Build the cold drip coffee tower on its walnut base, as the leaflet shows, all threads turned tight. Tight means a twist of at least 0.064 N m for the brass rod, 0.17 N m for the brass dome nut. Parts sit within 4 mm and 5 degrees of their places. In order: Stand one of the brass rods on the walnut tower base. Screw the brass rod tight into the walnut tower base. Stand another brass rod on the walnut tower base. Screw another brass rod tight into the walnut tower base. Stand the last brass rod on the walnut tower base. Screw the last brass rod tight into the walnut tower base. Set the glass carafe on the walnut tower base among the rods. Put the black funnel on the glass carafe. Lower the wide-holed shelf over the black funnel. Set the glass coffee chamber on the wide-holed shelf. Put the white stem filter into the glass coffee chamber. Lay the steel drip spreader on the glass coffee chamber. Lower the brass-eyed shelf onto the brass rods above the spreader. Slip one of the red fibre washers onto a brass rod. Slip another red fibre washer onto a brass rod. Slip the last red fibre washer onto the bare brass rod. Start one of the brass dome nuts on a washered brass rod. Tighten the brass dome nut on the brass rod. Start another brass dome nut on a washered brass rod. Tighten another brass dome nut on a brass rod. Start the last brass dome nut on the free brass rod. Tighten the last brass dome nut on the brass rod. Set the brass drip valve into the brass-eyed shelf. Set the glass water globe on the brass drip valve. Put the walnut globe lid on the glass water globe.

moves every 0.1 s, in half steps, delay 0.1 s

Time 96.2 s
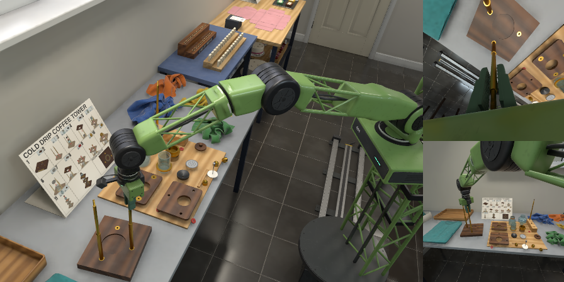C539 R461738451500600500443500582015e563640493

R500500500500494500500
R500500500500466500500
R500500500500434500500
R500500500500420500500
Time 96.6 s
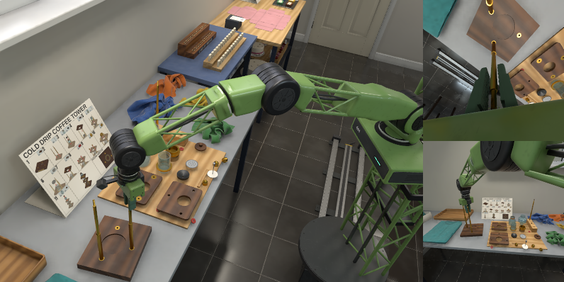C539 R461738451500600500434500575017e563640493

R500500500500418500500
R500500500500418500500
R500500500500418500500
R500500500500418500500
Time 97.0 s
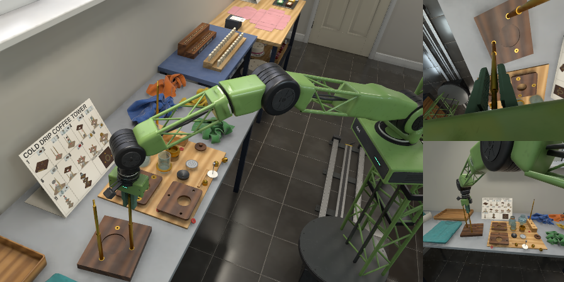C539 R461738451500600500405500531017e563640493

R500500500498418500500
R500500500498420500500
R500500502500420500500
R500500500500418500500
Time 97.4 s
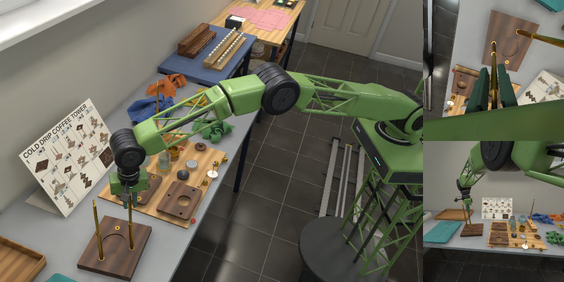C539 R461738451500600499407500464017e563640494

R500500500500418500500
R500500500500418500500
R500498500500418500500
R498500500500418500500
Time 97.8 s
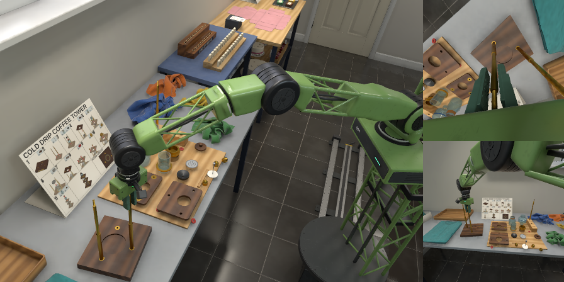C539 R461738451500600500445500416017e563640494

R500500500500418500500
R500500500500418500500
R500500500500424502500
R500500500500454500500
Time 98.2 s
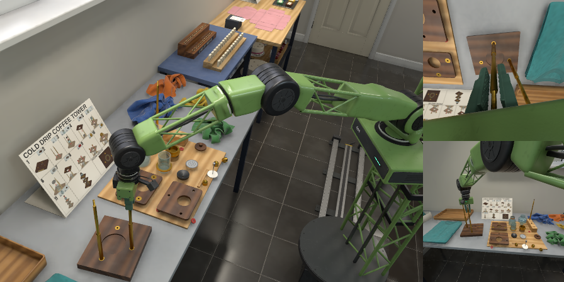C539 R461738451501600500497500400017e563640493

R500498500500484500500
hold
R500500500500500500483
hold
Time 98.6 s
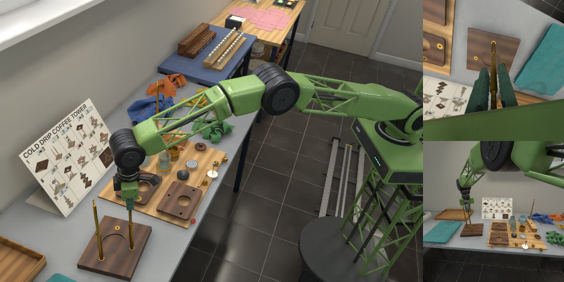C539 R461738451500600500525500403017e563640493

hold
hold
hold
hold
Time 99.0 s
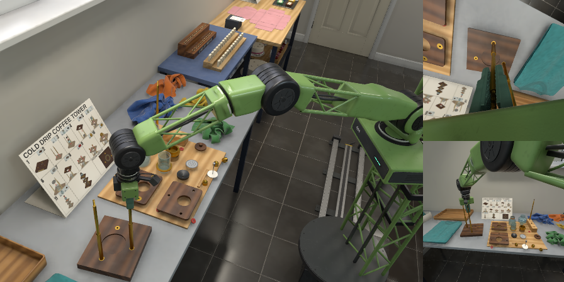C539 R461738451500600500525500403009e563640493

R500500500500506500500
R500500500500534500500
R500500500500566500500
R500500500500580500500
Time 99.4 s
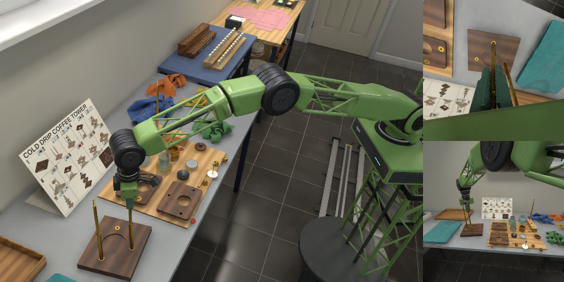C539 R461738451500600500515500401009e563640493

R500500500500582500500
R500500500500582500500
R500500500500582500500
R500500500500580500500
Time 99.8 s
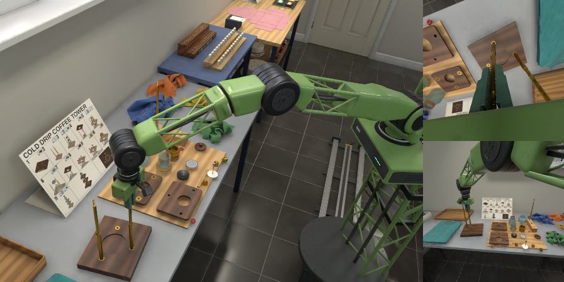C539 R461738451500600500455500411009e563640493

R500500500500580500500
R500500500500582500500
R500500500500582500500
R500500500500582500500
